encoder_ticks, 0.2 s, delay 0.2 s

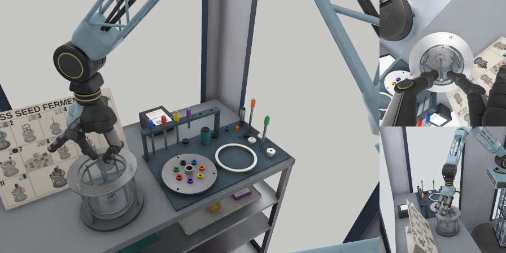R joints -11 44 40 103 -37 44 4, 576 450 214, 2 7 -100, 41 91 7, 18, tips 0 -22 176, 30 125 157, 0 19 178, -30 124 158. Torso joints 647. Camera 2 285 690, 81 -12 -58, -16 -99 -1
1923,2547,2508,3215,1624,2545,2096,18,0,-22,176,30,125,157,0,19,178,-30,124,158,647

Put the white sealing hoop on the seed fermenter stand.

1946,2518,2530,3214,1650,2573,2071,35,0,-32,176,30,125,157,0,30,178,-30,124,157,647
